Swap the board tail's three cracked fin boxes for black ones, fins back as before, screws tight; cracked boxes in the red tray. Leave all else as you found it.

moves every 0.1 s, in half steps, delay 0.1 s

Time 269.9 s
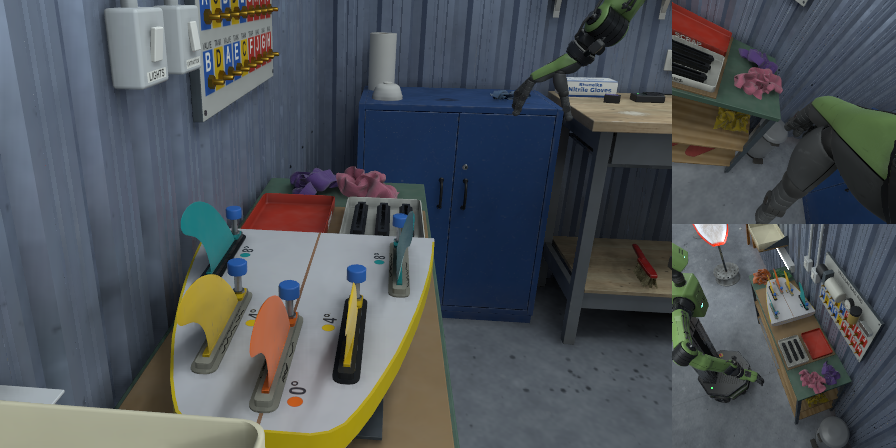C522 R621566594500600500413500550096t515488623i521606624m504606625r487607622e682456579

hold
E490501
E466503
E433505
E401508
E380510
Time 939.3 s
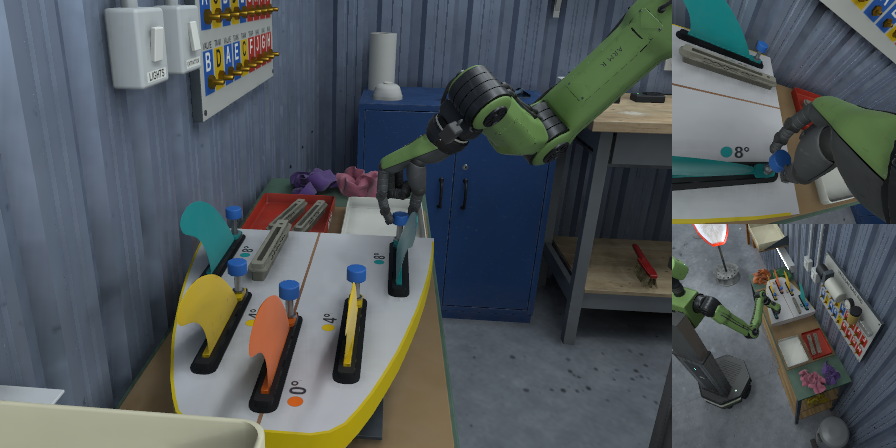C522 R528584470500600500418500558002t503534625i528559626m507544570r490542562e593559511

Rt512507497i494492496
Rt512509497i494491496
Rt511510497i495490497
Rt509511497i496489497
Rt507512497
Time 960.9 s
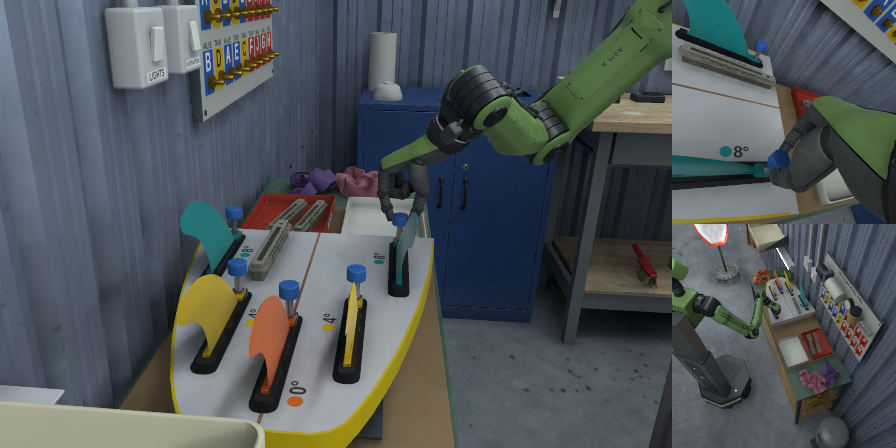C522 R528584470500600500418500558013t515527625i515565626m507545570r490542562e593560511

Rt494498500i506502500
Rt488502500i511498500
Rt486506500i514494500
Rt490508499i510493499
Rt498509500i502492499
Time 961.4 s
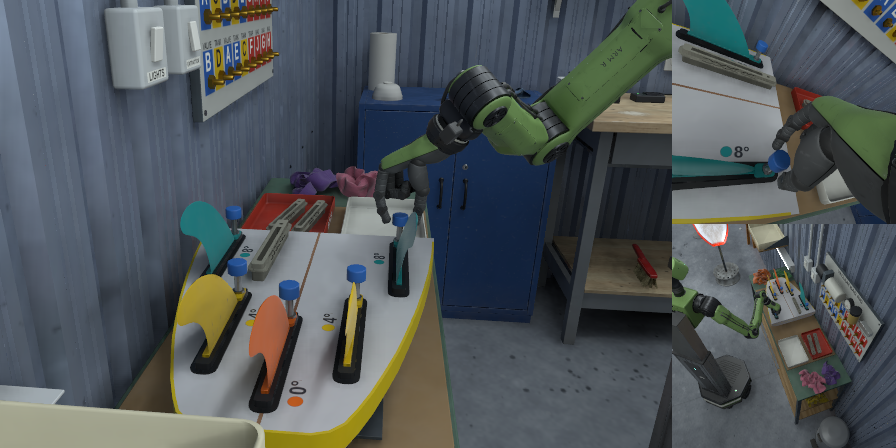C522 R528584470500600500418500558012t501528625i529564626m507545570r490542562e593560511

Rt506511499i496490498
Rt509511499i493488497
Rt509506500i494491498
Rt509505499i495492497
Ri495492497
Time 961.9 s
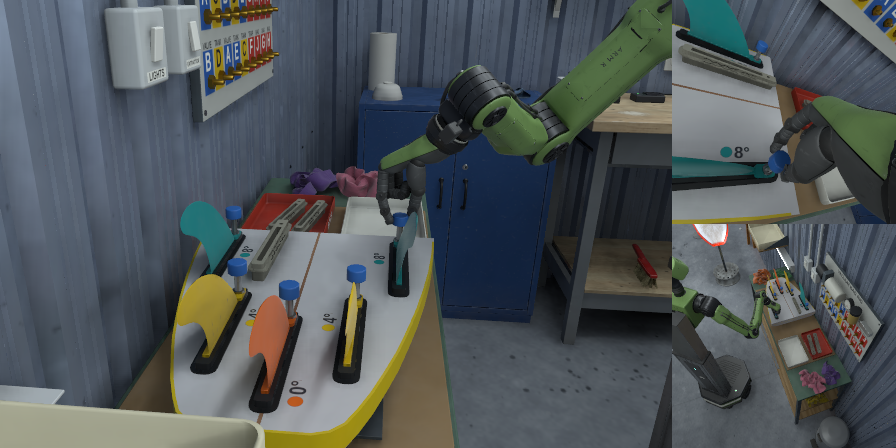C522 R528584470500600500418500558002t503534625i527559626m507545570r490542562e593559511

Rt510506498i494492496
Rt511507498i494492496
Rt512508497i494491496
Rt511509497i494491497
Rt510510497i495490497
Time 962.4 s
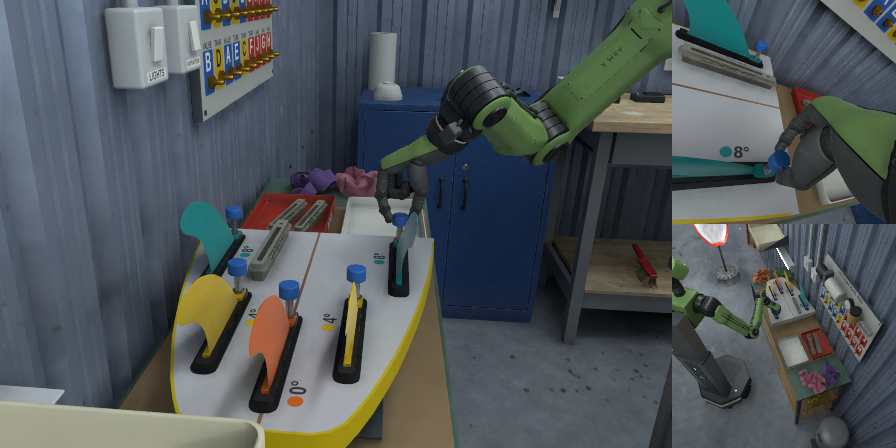C522 R528584470500600500418500558009t509530624i521563626m507545570r490542562e593560511

Rt508511497
Rt503499500i498501500
Rt501496500i499504500
Rt501496500i500504500
Rt497497500i504503500
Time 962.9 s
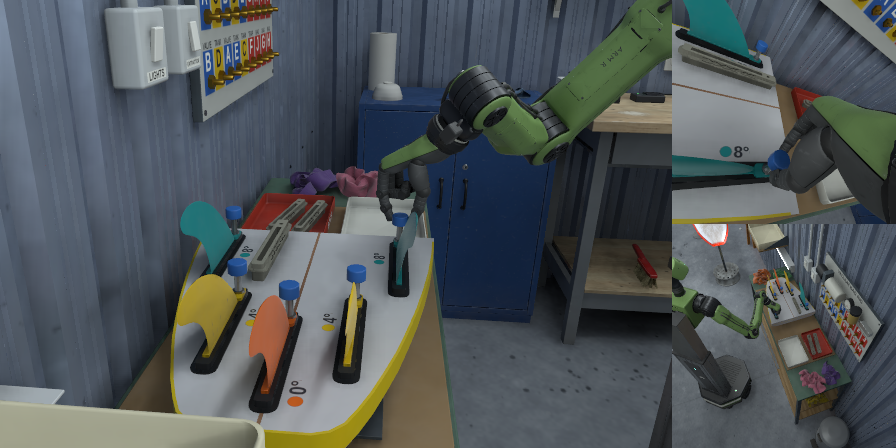C522 R528584470500600500418500558015t514526625i515566626m507545570r490542562e593560511

Rt490501500i509500500
Rt486505500i513495500
Rt487508500i512493500
Rt495508499i506492499
Rt503510499i498491498
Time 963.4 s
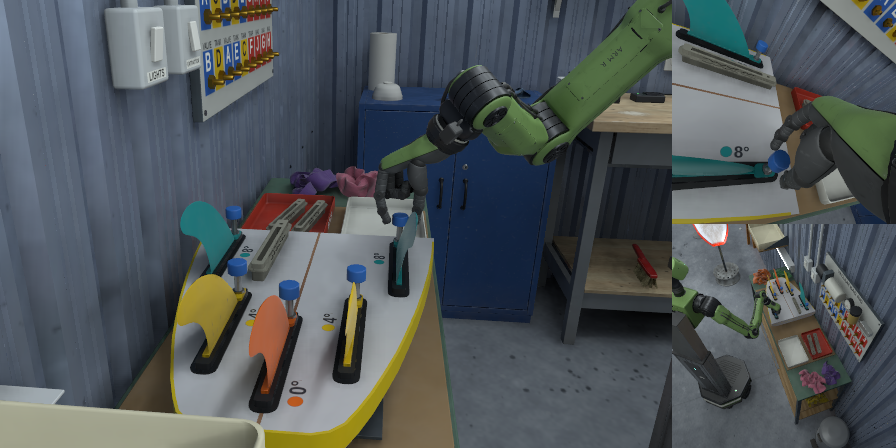C522 R528584470500600500418500558009t499530625i531562626m507545570r490542562e593560511

Rt509511499i494489497
Rt510507500i494491498
hold
Rt509506499i494492497
Rt509506498
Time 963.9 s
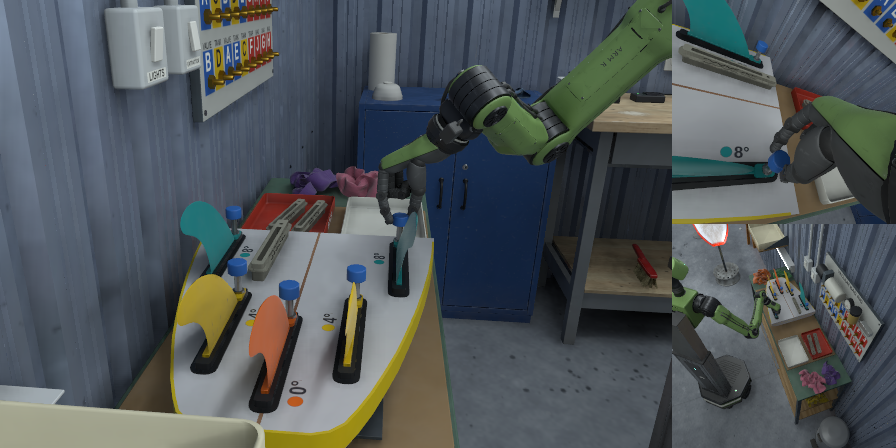C522 R528584470500600500418500558003t503534625i528559626m507545570r490542562e593560511

Rt510506498i493492496
Rt511507497i494492496
Rt511509497i494491496
Rt510510497i495490497
Rt509511497
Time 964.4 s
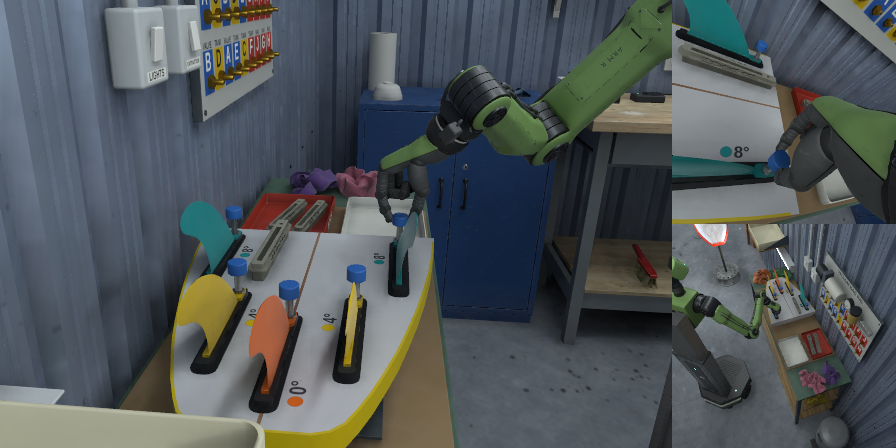C522 R528584470500600500418500558010t511529624i518563626m507545570r490542562e593560511

Rt504500500i497500500
Rt502497500i499502500
Rt501495500i499504500
Rt499497500i502503500
Rt493499500i507501500
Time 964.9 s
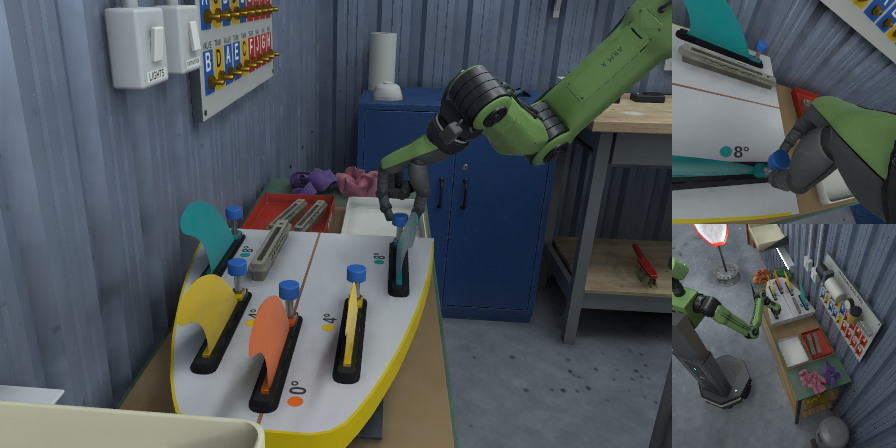C522 R528584470500600500418500558017t515524625i516567626m507545570r490542562e593560511

Rt487504500i512497500
Rt486507500i513494500
Rt491508499i508493499
Rt499509499i501492498
Rt506511499i495490498
